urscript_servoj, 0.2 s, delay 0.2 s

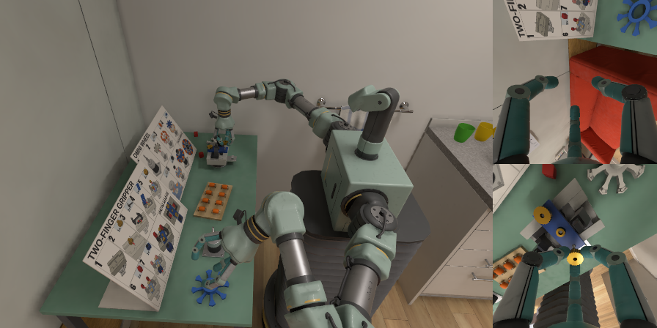R joints 103 60 -104 85 -117 108 -33, 512 -434 933, -1 0 -100, -92 -38 1, 20, tips 0 -17 146, 16 9 146, -16 9 146. L joints 99 67 -67 138 -157 130 -129, 459 342 1099, 68 20 -71, -55 -50 -67, 59, tips 0 38 146, 32 -19 147, -32 -19 147. Torso joints 311. Base. Camera 360 703 1711, 3 -78 -62, -100 -6 3
servoj([1.8054, 1.0537, -1.8106, 1.4858, -2.0474, 1.8779, -0.5755]) # right
rq_move(219) # right
set_thumb([0.000, -0.017, 0.146]) # right
set_index([0.016, 0.009, 0.146]) # right
set_middle([-0.016, 0.009, 0.146]) # right
servoj([1.7295, 1.1760, -1.1753, 2.4152, -2.7452, 2.2631, -2.2443]) # left
rq_move(149) # left
set_thumb([0.000, 0.038, 0.146]) # left
set_index([0.032, -0.019, 0.147]) # left
set_middle([-0.032, -0.019, 0.147]) # left
set_torso([0.311])
set_base([0.000, 0.000, 0.0000])

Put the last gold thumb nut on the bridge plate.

servoj([1.7930, 1.0567, -1.8033, 1.4951, -2.0504, 1.8605, -0.5512]) # right
rq_move(246) # right
set_thumb([0.000, -0.008, 0.142]) # right
set_index([0.006, 0.002, 0.141]) # right
set_middle([-0.005, 0.003, 0.141]) # right
rq_move(148) # left
set_thumb([0.000, 0.037, 0.146]) # left
set_index([0.033, -0.019, 0.147]) # left
set_middle([-0.033, -0.019, 0.147]) # left
set_base([0.000, 0.000, -0.0002])
